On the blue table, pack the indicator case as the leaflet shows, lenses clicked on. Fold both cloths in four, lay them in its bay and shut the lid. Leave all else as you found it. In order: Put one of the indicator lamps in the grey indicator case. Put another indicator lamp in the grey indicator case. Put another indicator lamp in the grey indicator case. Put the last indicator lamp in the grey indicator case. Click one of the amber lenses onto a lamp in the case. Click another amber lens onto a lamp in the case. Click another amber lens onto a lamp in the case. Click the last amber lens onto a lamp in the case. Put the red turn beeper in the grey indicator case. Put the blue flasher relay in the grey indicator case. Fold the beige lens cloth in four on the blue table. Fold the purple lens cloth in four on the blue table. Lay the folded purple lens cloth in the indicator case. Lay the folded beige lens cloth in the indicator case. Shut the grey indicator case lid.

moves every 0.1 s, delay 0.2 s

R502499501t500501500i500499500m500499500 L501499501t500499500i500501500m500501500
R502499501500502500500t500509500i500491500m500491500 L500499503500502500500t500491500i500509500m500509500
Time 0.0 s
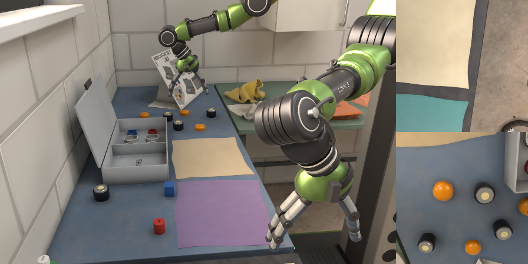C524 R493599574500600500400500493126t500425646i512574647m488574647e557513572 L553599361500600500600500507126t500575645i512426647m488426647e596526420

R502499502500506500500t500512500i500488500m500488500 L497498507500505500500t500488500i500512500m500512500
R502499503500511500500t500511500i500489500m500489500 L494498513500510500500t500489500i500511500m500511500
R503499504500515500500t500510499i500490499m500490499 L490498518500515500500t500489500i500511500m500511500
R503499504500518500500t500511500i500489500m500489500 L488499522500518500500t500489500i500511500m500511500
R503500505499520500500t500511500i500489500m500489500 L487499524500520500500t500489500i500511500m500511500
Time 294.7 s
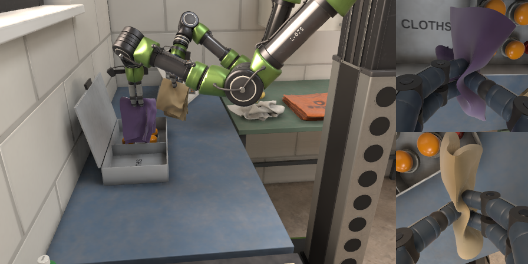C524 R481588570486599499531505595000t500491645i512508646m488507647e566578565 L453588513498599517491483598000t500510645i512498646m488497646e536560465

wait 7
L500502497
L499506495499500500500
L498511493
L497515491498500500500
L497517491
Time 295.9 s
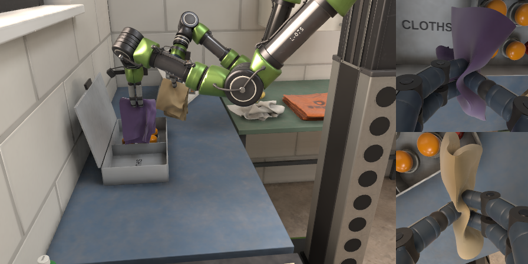C524 R481588570486599499531505595000t500491645i512508646m488507647e566578565 L452589512498599517491483598000t500510645i512498646m488497646e536560465

L497518493
L499519497501500500500
L500519500503500500500
L501519503504500500500
L500518504505500501500
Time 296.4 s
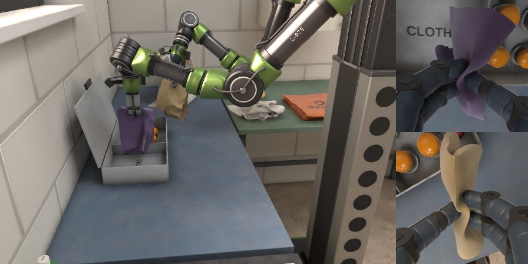C524 R481588570486599499531505595000t500491645i512508646m488507647e566578565 L451598510499599515491484598000t500510645i512498646m488497646e536560463

L500515508508500501500
L500512511511500502500
L500509515514500502500
L501508516514500502500
L501507512513500501500
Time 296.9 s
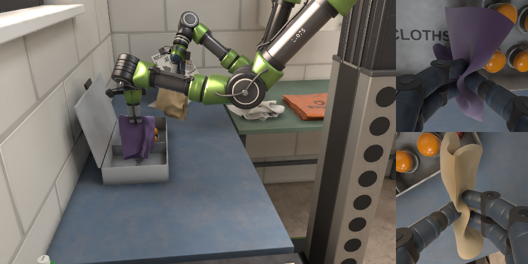C524 R481588570486599499531505595000t500491645i512508646m488507647e566578565 L450605513498597525492475597000t500510645i512498646m488497646e537561462

L501508507512500501500
L501510498509500501500
L501511490506500501500
L502512485504500500500
L503512483503500500500
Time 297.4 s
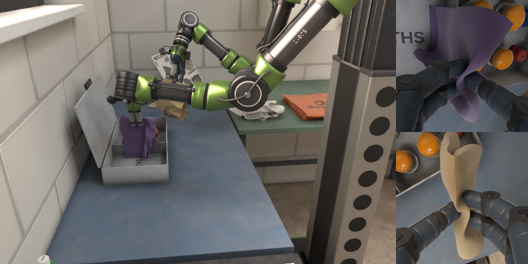C524 R481588570486599499531505595000t500491645i512508646m488507647e566578565 L450609518497591542492458590000t500510645i512498646m488497646e538562461

L503512482
L502511482
L502511482499500500500
L502512483498500500500
L503512483497500500500
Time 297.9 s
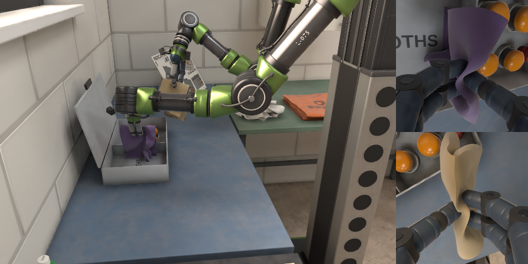C524 R481588570486599499531505595000t500491645i512508646m488507647e566578565 L450614511496589546492454588000t500510645i512498646m488497646e539563457

L503511483
L502511482497500500500
L502511482497500500500
L502512483497500500500
L502512483497500500500
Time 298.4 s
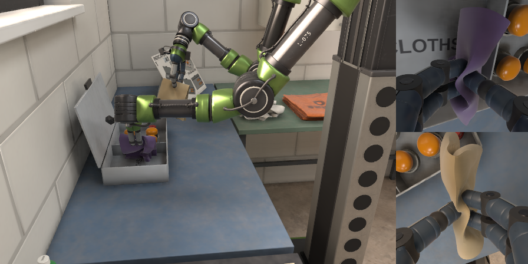C524 R481588570486599499531505595000t500491645i512508646m488507647e566578565 L451620503497590543492457590000t500510645i512498646m488497646e540564454

L502512484496500500500
L502511484495500500500
L502511486494500499500
L502509488495500499500
L502507490496500500500
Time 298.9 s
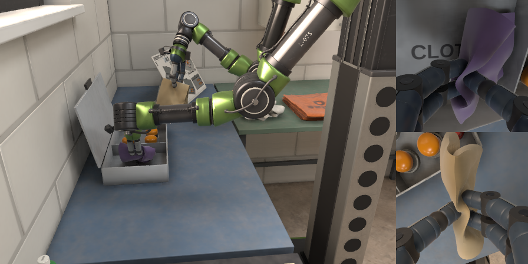C524 R481588570486599499531505595000t500491645i512508646m488507647e566578565 L451626495497593537492463592000t500510645i512498646m488497646e539564453

L502505493497500500500
hold
L501500498
hold
hold
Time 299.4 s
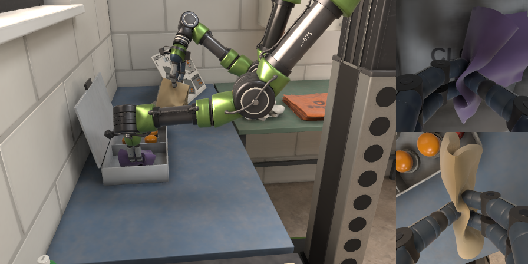C524 R481588570486599499531505595000t500491645i512508646m488507647e566578565 L452629492497595532492468594000t500510645i512498646m488497646e539563453

hold
L501498499499500500500t500478488i500516491m500516492
L502497498498499500500t500490494i500504495m500504496
L502496497t500503499i500490499m500491500
L502496497497500500500t500508501i500486501m500486501
L501496496497500500500t500510502i500486501m500486501
L501496496497500500500i500491501
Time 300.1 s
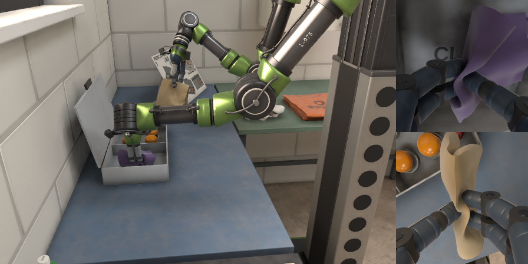C524 R481588570486599499531505595000t500491645i512508646m488507647e566578565 L452628491497595531491469595000t500510643i512493645m488493645e540564453

L501496496497500500500t500503500i500497500m500497500
L501496496497500500500
L501496495497500500500
L501495494497500500500
L502493492496500500500
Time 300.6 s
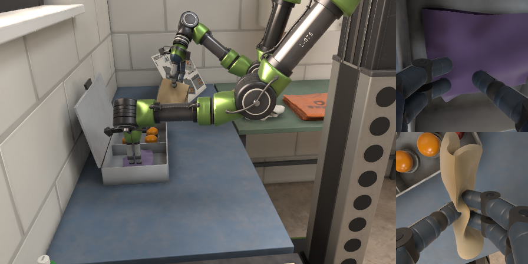C524 R481588570486599499531505595000t500491645i512508646m488507647e566578565 L452627489498597525491474596019t500519645i512483646m488483646e540564453

L502492490496500499500
L502490488495500499500
L502489485495500499500
L503486483494500500500
L503484481494500500500
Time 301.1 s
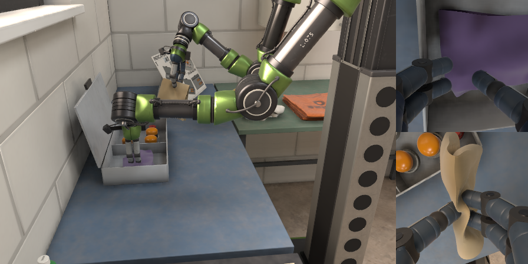C524 R481588570486599499531505595000t500491645i512508646m488507647e566578565 L452624485498598520491480598019t500519645i512483646m488483646e541565452

L503482480495500500500
L502482480496500499500
L502484482497500499500
L502487486497500500500
L501492491498500500500
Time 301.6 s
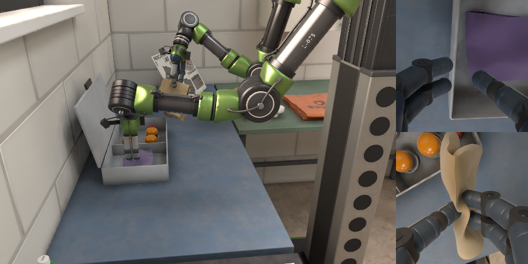C524 R481588570486599499531505595000t500491645i512508646m488507647e566578565 L453616476499599512491488599019t500519645i512483646m488483646e542565450

hold
hold
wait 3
L502500501
hold
hold
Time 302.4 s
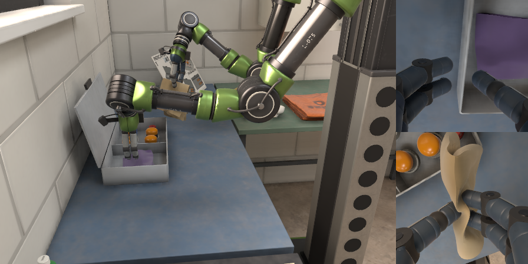C524 R481588570486599499531505595000t500491645i512508646m488507647e566578565 L453615474499599510491490599019t500519645i512483646m488483646e542565450

L501499500
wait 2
R498499493500499500500 L504497492
R494498486499497500500 L508495482499499501500
R488498476499495500500 L513492469498498501500
R484497469499494500500 L517490460498498502500
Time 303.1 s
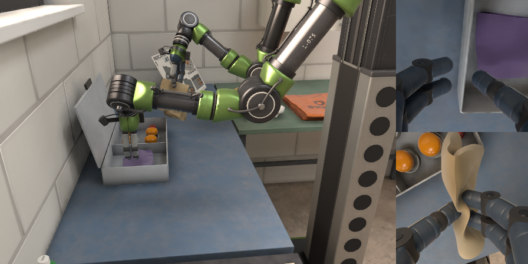C524 R480588568486599499530505595000t500491645i512508646m488507647e565578565 L454614473499599510491490599019t500519645i512483646m488483646e542565450

R482498465498493499500 L519489455498498502500
R482497464498493499500 L520489453497497502500
R482498464498493499500 L521489453497497501500
R481497464498493500500 L523490455497497501500
R481497464498493500500 L527491457498496502500
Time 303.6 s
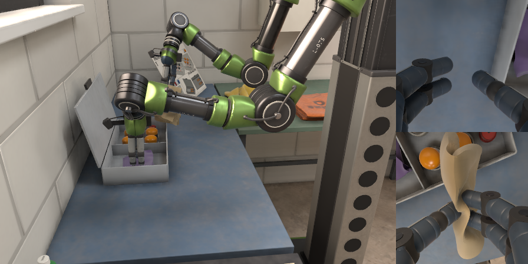C524 R472587553488599495520507598000t500491645i512508646m488507647e557576563 L462610453495600506487493599019t500519645i512483646m488483646e551570444

R482497463498492500500 L531494460498495502500
R483498463498492500500 L535495462498494502500
R484499462498493500500 L537496464499494501500
R485499462497494499500 L538497464499494501500
R487500462497495498500 L538497465499494502500
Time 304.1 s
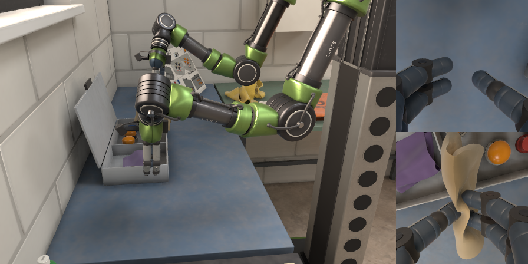C524 R464587538489599492510509599000t500491645i512508646m488507647e550573560 L473607436492600503481495598019t500519645i512483646m488483646e560574441

R488501462497495498500 L539498465499494502500
R489502462497495498500 L539498465499494502500
R490502461497495498500 L539498465499494501500
R491502461497496498500 L538497466499494501500
R491502461497496498500 L535497469499494501500
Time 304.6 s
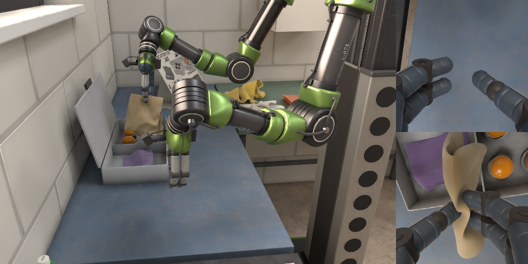C524 R458588521494599487502513599000t500492645i512508646m488507647e542570555 L490606420488599502472495596019t500519645i512483646m488483646e574578440

R491502461496496498500 L530498474499495501500
R490502461496495498500 L523498480499496501500
R491502462497495498500 L516498486
R492502465497496498500 L510499492
R493501470497497499500 L505499497499499500500
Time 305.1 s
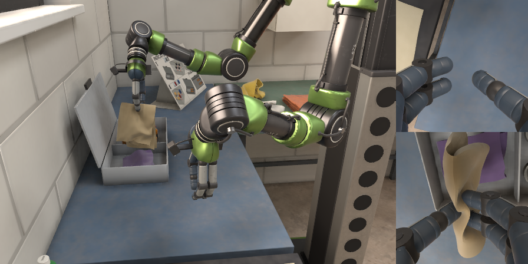C524 R454589503499598482496518598000t500492645i512508646m488507647e534565549 L503605408486599500464495593019t500519645i512483646m488483646e582579441

R495501478498498499500
R497500484498498500500
R499500492
R500499497
hold
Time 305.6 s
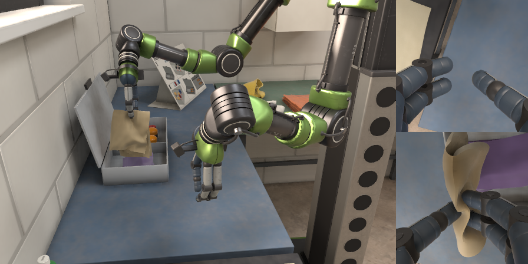C524 R451590491502598480492521598000t500492645i512508646m488507647e529561544 L505605406486599499463496593019t500519645i512483646m488483646e583579442

R501499501500500500500
hold
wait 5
R502503500
R503507500499500500500
R504513500498500499500
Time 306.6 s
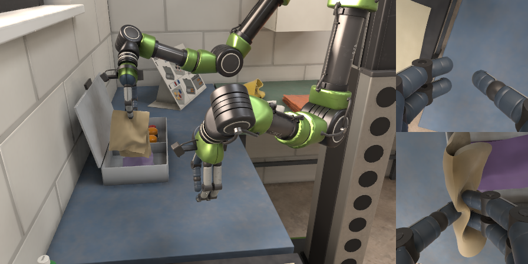C524 R450590491501598479492521597000t500492645i512508646m488507647e529560543 L505605406486599499463496593019t500519645i512483646m488483646e583579442

R504517500
R504520499496500500500
R504519497494500500500
R504518494489500499500
R503517492486500499500
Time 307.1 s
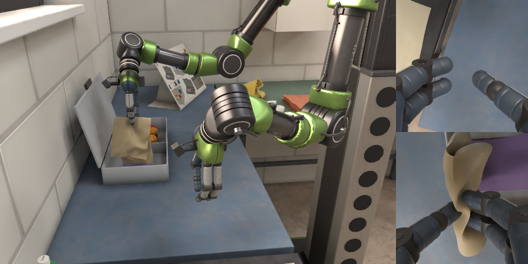C524 R452596490502597477492523597000t500492645i512508646m488507647e531562544 L505605406486599499463496593019t500519645i512483646m488483646e583579442

R502516495485500499500
R501515500488500499500
R501514507491500499500
R500514513494500500500
R500514516496500500500
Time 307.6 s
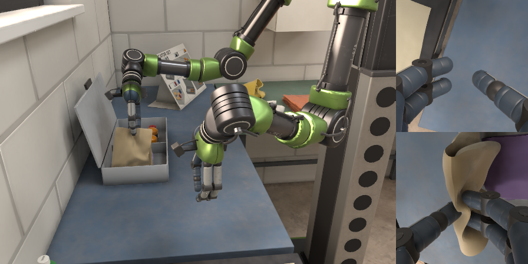C524 R452603487504591460492541591000t500492645i512508646m488507647e533564547 L505605406486599499463496593019t500519645i512483646m488483646e583579442

R500514518497500500500
R500513518
R501513517500500500500
R500513517
R500513517502500500500
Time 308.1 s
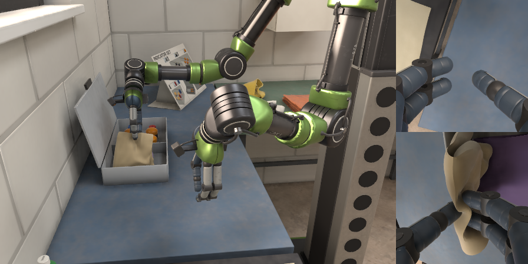C524 R452610494504588453492547588000t500492645i512508646m488507647e533565551 L505605406486599499463496593019t500519645i512483646m488483646e583579442

R500513518
R500512518
R500513518501500500500
R500512517
R500512517502500501500
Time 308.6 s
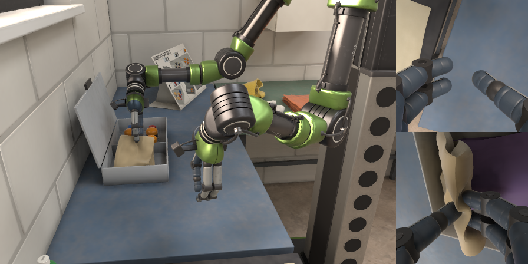C524 R452616501504589455492545589000t500492645i512508646m488507647e533565553 L505605406486599499463496593019t500519645i512483646m488483646e583579442

R500512517502500501500
R500512518503500500500
R500512518503500500500
R500511518504500500500
R500511517
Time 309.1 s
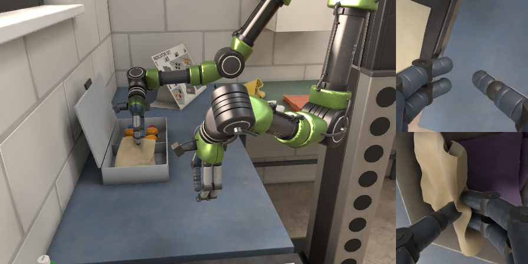C524 R451622509504590457492543590000t500492645i512508646m488507647e533565555 L505605406486599499463496593019t500519645i512483646m488483646e583579442

R500509516503500501500
R500508515503500501500
R500506511
R501504508
R501502504501500500500
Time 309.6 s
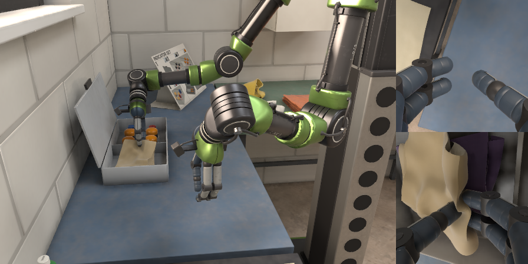C524 R451627517503592462492538592000t500492645i512508646m488507647e532564558 L505605406486599499463496593019t500519645i512483646m488483646e583579442

hold
hold
hold
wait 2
R501499501
R501499502
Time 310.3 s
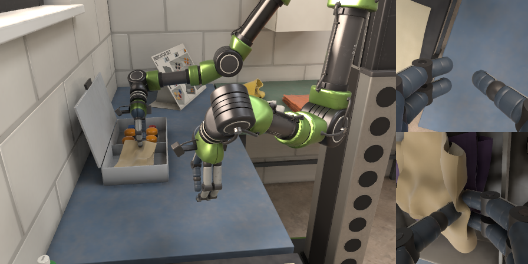C524 R451628518504593463492537593000t500492645i512508646m488507647e532564558 L505605406486599499463496593019t500519645i512483646m488483646e583579442

hold
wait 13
R501501498t500524487i500482491m500482491
R501503495t500511494i500492496m500493496
R501504494t500496499i500505499m500505499
R502503495501500501500t500490500i500509500m500509500
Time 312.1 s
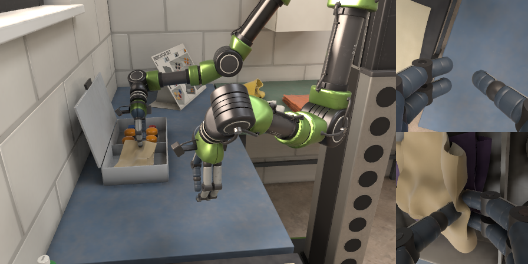C524 R451629518504593463492537593000t500492645i512508646m488507647e532564558 L505605406486599499463496593019t500519645i512483646m488483646e583579442

R502501497t500489501i500510501m500510500
Ri500507501m500507501
R501498501502500500500t500497500m500503500
R500496503504500500500t500500501i500501500
R500495504505500500500t500501500
